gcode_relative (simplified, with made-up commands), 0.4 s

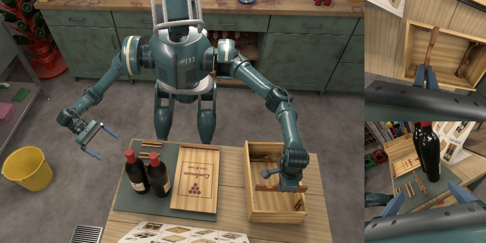R 464 -261 171, 29 82 -50, 94 -33 0, 110. L 580 446 186, -1 1 -100, -100 -6 1, 7. Base. Camera 1057 195 1158, -60 -12 -79, -13 99 -5

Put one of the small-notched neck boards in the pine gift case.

T2 G91 G1 X11.8 Y0.6 Z-13.2 A-0.5 B-0.2 C0.5 S0.2
